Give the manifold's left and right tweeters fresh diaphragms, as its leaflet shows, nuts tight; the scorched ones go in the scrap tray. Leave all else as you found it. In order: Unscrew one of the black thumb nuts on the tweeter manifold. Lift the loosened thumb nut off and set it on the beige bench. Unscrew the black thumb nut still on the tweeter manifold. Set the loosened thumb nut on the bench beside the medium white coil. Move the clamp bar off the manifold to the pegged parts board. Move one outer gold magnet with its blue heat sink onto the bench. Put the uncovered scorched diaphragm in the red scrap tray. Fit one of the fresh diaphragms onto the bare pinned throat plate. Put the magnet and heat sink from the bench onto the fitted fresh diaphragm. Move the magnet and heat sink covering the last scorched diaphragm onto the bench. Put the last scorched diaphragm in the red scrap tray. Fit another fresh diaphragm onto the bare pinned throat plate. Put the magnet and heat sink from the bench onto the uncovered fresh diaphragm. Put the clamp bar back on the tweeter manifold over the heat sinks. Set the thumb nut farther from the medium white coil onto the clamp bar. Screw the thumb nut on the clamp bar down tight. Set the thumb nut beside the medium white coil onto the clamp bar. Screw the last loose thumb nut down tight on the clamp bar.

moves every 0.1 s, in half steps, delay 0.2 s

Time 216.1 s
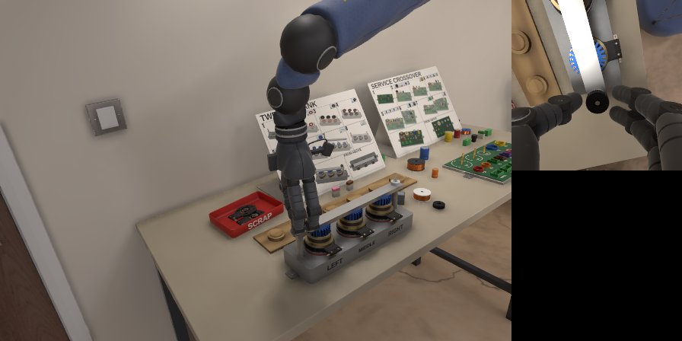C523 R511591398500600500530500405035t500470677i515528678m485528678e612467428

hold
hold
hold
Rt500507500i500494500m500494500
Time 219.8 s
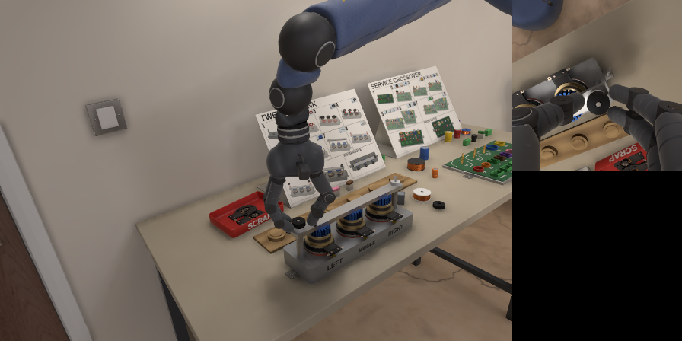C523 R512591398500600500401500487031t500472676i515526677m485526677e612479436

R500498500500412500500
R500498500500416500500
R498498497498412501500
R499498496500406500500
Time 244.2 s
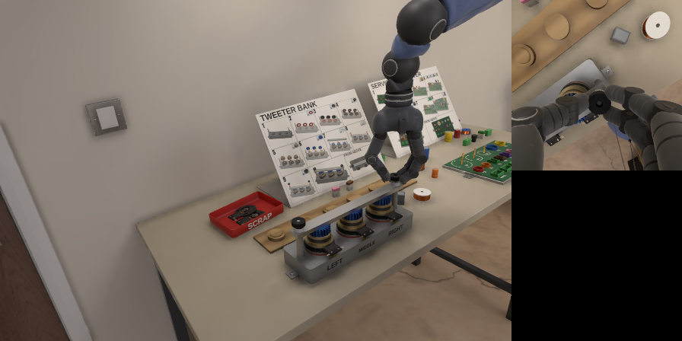C523 R577590438500600500597500477016t500480675i515519676m485519677e678468458

R502496496500592500500e503514508
R502496496500588500500e503502500
R504494495500586500500
R503496493500590500500e503512508
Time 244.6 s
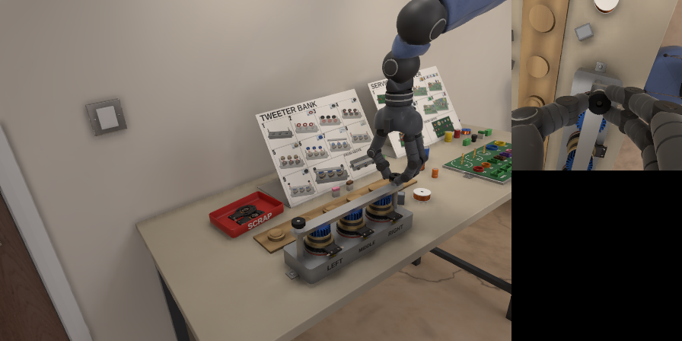C523 R577590438500600500559500419016t500480675i515519676m485519677e679471460

R501496494500592500500
R503494493502592499500
R503496493500594497500e500518510
R500496493499594498500
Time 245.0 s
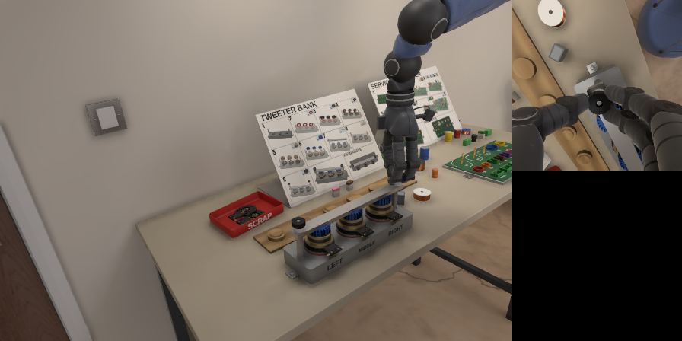C523 R578590438499600500495500400016t500480675i515519676m485519677e680473461

R500494493500594500500e503516510
R500496493500594500500
R500496493500592500500e500516507
R500496493500592500500
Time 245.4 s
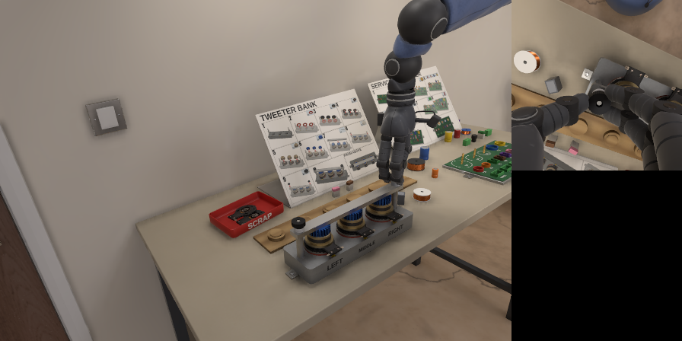C523 R578590438500600500430500429016t500480675i515519676m485519677e681476463

R497496492502594499500e496516508
R497496492502594499500e496514508
R497496492500594500500e497514507
R496496495500594500500e500516507
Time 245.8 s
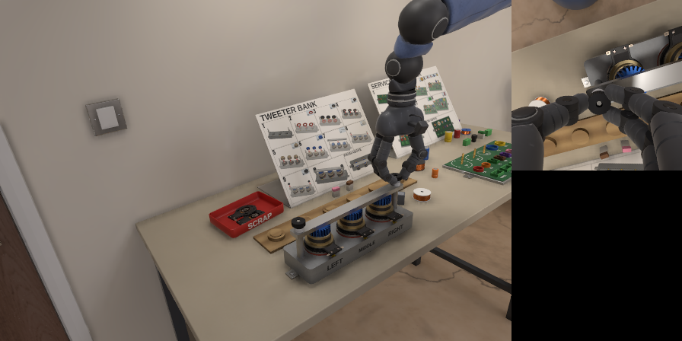C523 R578590438500600501400500501016t500480675i515519676m485519677e680480465

R496496495500592500500
R496494495500568500500
R498496497500530500500
hold
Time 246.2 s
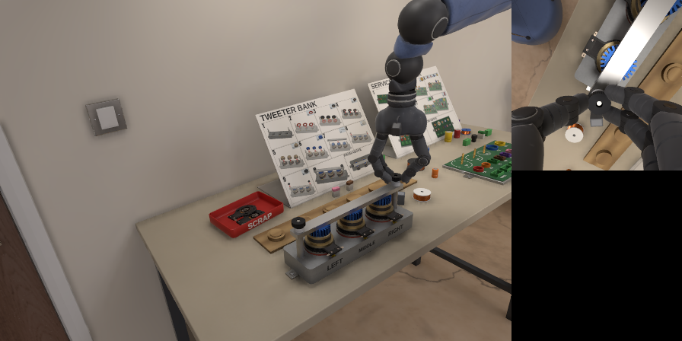C523 R578590437500600500418500557016t500480675i515519676m485519677e680482466

hold
Rt500525488i500482493m500481492e499488496
R498496497500500500500t500508497i500494498m500494498e500478490
Rt500499500i500501500m500501500e499478488
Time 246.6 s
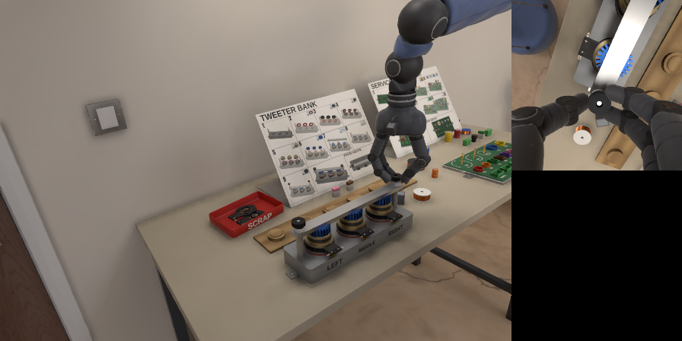C523 R578590437500600500422500563016t500480675i515519676m485519677e680483467

R498494497500492500500t500498500i500502500m500502500e500482490
R499496498500458500500t500498500i500503500m500503500e501486492
R499496498500422500500t500497500i500504500m500505500
R500496497500408500500t500495500i500506501m500506500e504488495
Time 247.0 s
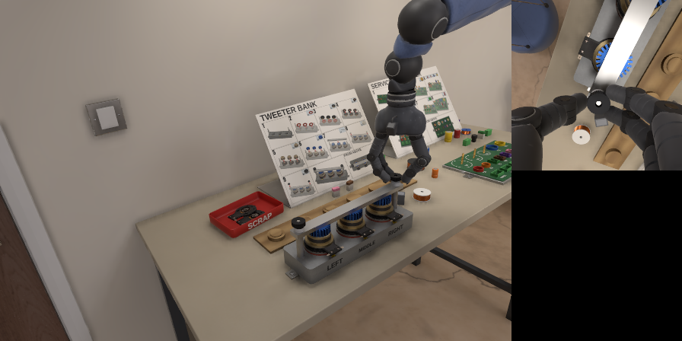C523 R578590437500600500419500558022t500477676i515521677m485521677e680478464

R500498497500406500500t500494500
R499498498500406500500t500496501i500504501m500503501e503488493
R499498498500406500500m500502501
R499496498500406500500e503488493
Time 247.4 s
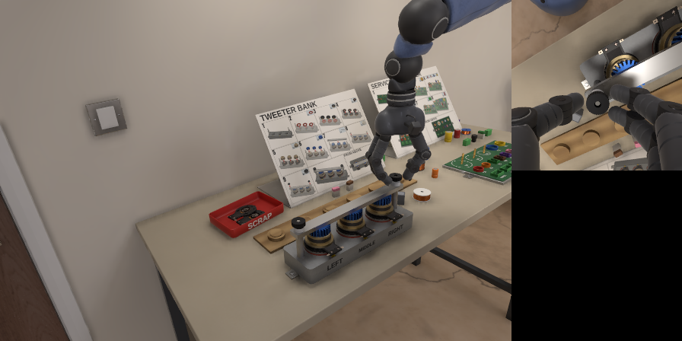C523 R578590438500600500401500484034t500471676i515527678m485527677e680474462

R499498498500408500500
R499498498500410500500e501488494
R499496498500412500500e504502502
R499496498500410500500
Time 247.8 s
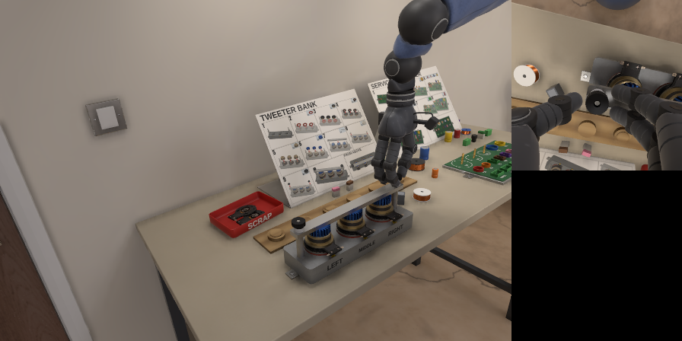C523 R578590438500600500429500430035t500470677i515528678m485528678e680472461

R499498498500408500500
R498496497500406500500e500486493
R499496496500406500500
R499498496500406500500e499486491
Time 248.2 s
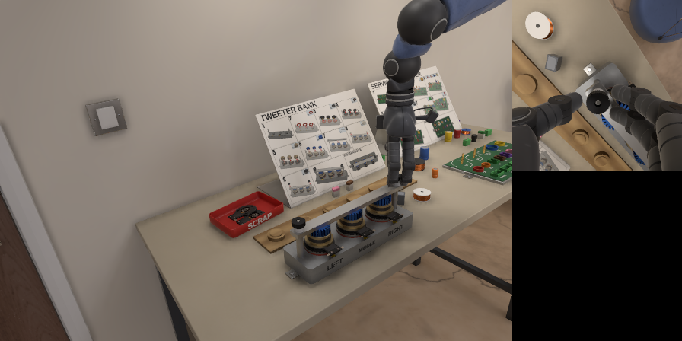C523 R577590438500600500491500400035t500470677i515528678m485528678e679471460

R498498497500406500500
R498496497500406500500e499484491
R499496496498406501500
R499498496498406501500e499484491
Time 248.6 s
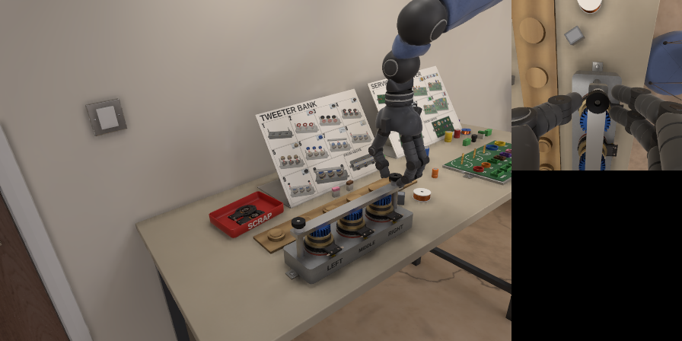C523 R577590438500600500559500419035t500470677i515528678m485528678e678467457

R499498496501406502500
R499496496501406502500e496484488
R499498496500406500500
R499498496500406500500e496486488
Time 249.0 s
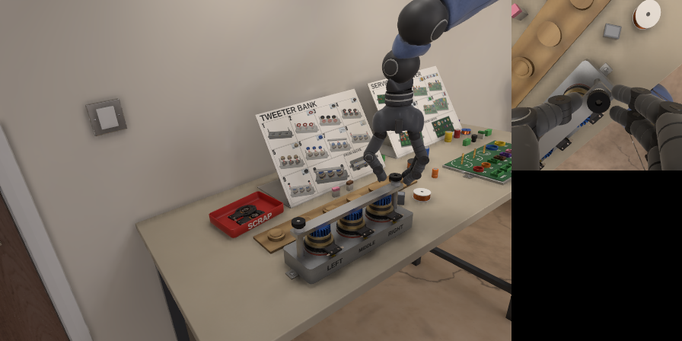C523 R577590437500600500598500478035t500470677i515528678m485528678e678462455

R501498494500406500500
R501496494498406501500e499482486
R502496496498406501500
R502496496501406502500
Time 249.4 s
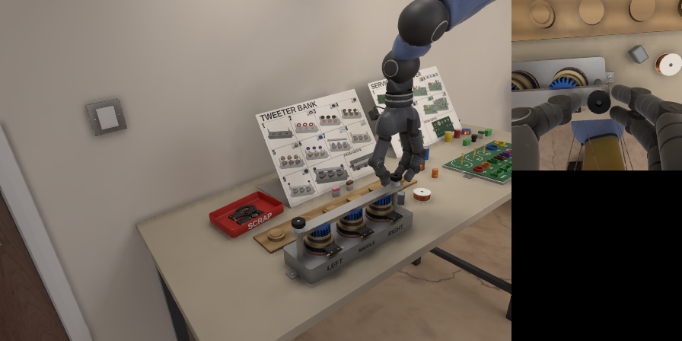C523 R577590437501600500587500548035t500470677i515528678m485528678e676459451

R500498497501406502500e495484486
R500498497500406500500
R500496497500406500500
R502496496500406500500e496482484
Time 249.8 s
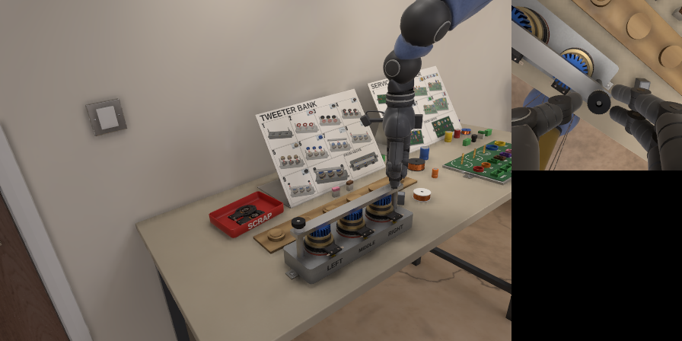C523 R577590437500600500525500597035t500470677i515528678m485528678e675453447

R502496496500430500500
R500498497500470500500
hold
hold
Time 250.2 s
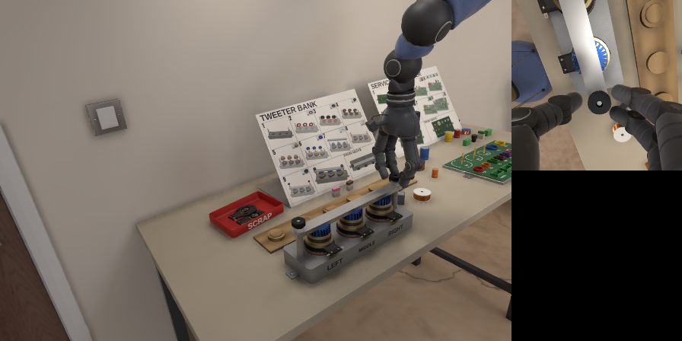C523 R578590437500600500476500597035t500470677i515528678m485528678e674450444

Rt500501500m500499500
R500496497t500510500i500492500m500490500e503510510
Rt500512500i500489500m500488500e507518517
Rt500511500i500489500m500489500e507522520
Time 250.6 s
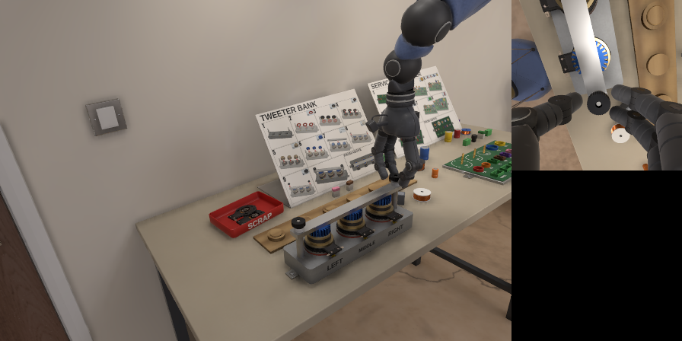C523 R578590437500600500476500597034t500471677i515528678m485528678e675450444

R500498497t500509496i500494498m500493497e505524521
Rt500521490i500487494m500485493e504524522
R500498497500508500500t500525487i500483492m500480491e506530525
R499496498500540500500t500521490i500486494m500483493e508538531
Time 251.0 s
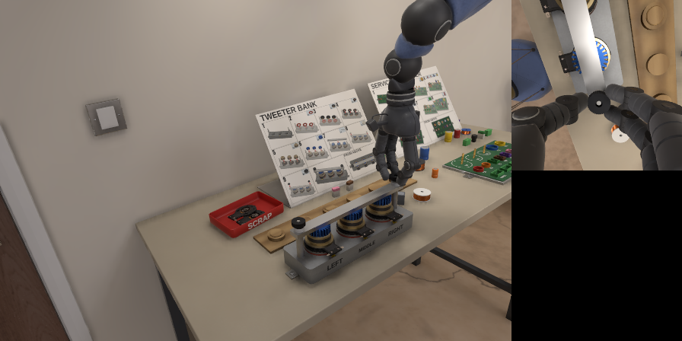C523 R578590437500600500476500597018t500479676i515520678m485520678e676454448

R499496498500572500500t500527486i500481492m500478490
R499496498502588499500t500531483i500478490m500475488
R499496498502594499500t500535480i500476489m500472487
R499496498500594500500i500476489e503520515
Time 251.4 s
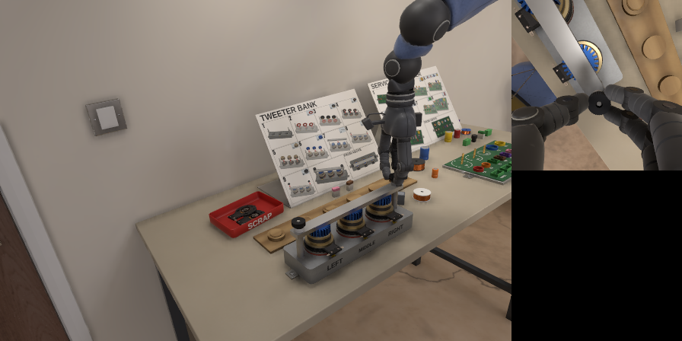C523 R577590437500600500513500599017t500480676i515519677m485520678e678460453

R500496500500594500500
R502494499502596499500
R502494499502596499500e504520512
R502496499500596500500
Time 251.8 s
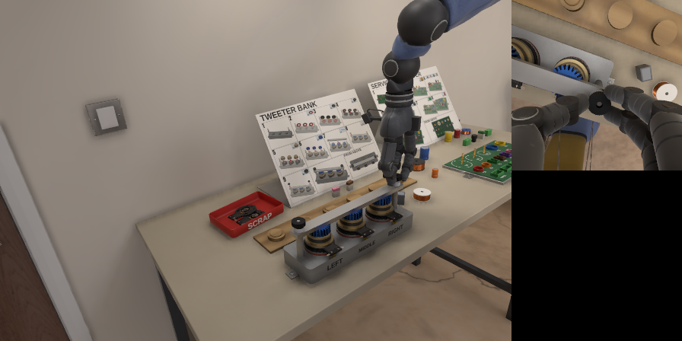C523 R577590437500600500581500559016t500480675i515518677m485520677e678465457

R503494498500594500500e505520514
R503494498500594500500
R502496496502596499500e502518513
R502494496500592500500
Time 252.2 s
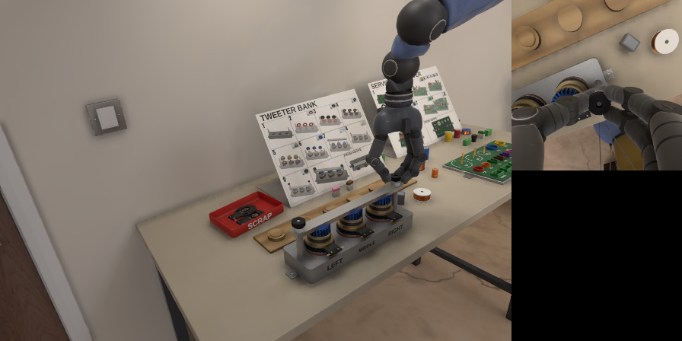C523 R577590438500600500600500491016t500480675i515518677m485520677e679469459

R502494496500590500500e501510504
R502496496500590500500e502500499
R503494493502592499500
R503494493500594500500e500514507
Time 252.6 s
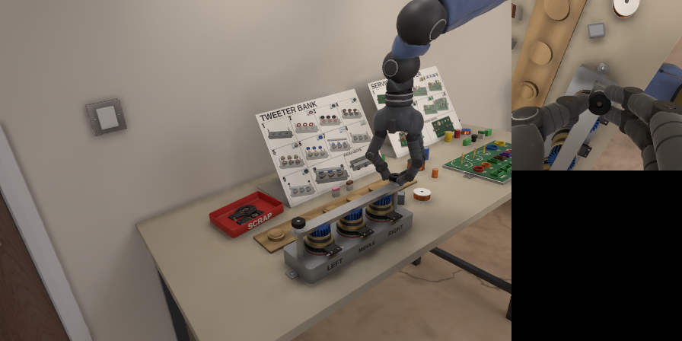C523 R577590438500600500570500429016t500480675i515518677m485520677e680471460

R501496494500594500500
R501494494500594500500
R501494494500594500500e503518510
R500496493500594500500
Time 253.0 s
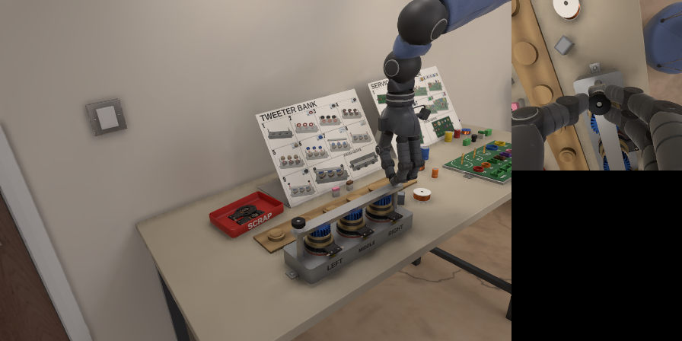C523 R578590438500600500515500401016t500480675i515518676m485520677e680473462

R500496493499594498500e499516508
R498494494499596498500
R498494494500596500500
R498494494502594499500e500514507
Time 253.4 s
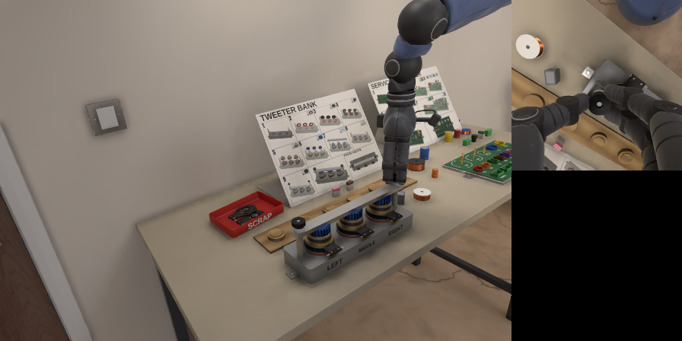C523 R578590438500600500446500416016t500480675i515518677m485520677e681477464

R498496494502594499500
R496496495500596500500e500514507
R496494495500596500500
R496494495500596500500
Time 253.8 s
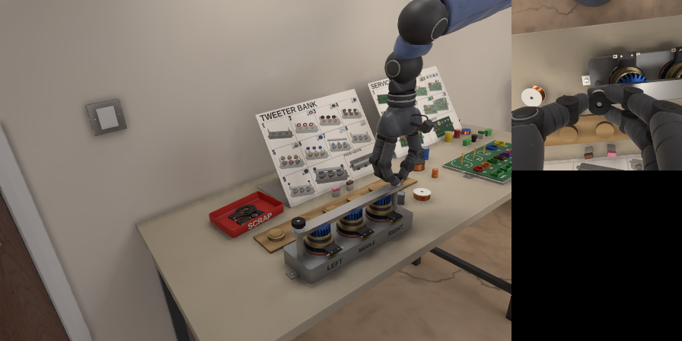C523 R578591438500600500404500472016t500480675i515518676m485520677e680480465

R496496495500594500500e500516507
R498496497502594499500
R496494498502574499500
R496494498500536500500
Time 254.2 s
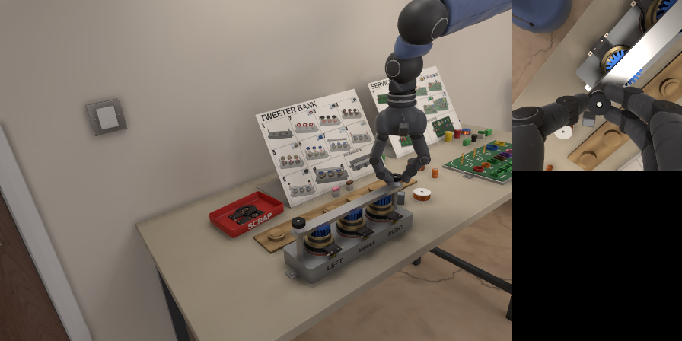C523 R578591437500600500410500543016t500480675i515518677m485520677e680483467

hold
hold
Rt500526487i500482493m500478491e503486493
Rt500509497i500494498m500492498e502476489
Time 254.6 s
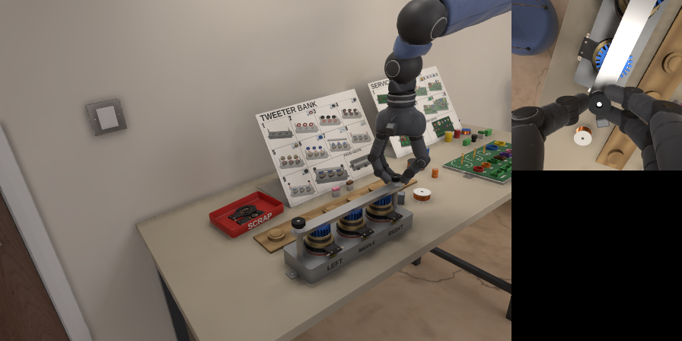C523 R578591437500600500423500564016t500480675i515518676m485520677e680485468

Rt500499500i500501500m500501500e502478489
R499496498500494500500t500498500i500502500m500502500e504482492
R499496498500460500500t500498500i500503500m500503500e505484494
R502496499500422500500t500498500i500504500m500504500
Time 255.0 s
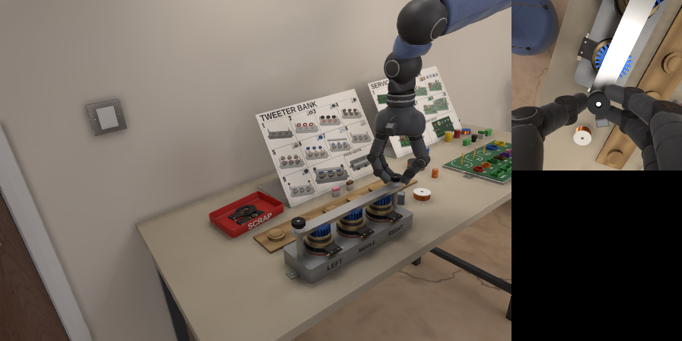C523 R578590437500600500422500562021t500477676i515520677m485521678e680479465

R502496499500406500500t500495500i500507501m500507500e504490495
R499498498500406500500t500494500
R499498498500406500500e504488495
R499498498500404500500t500498500m500501500
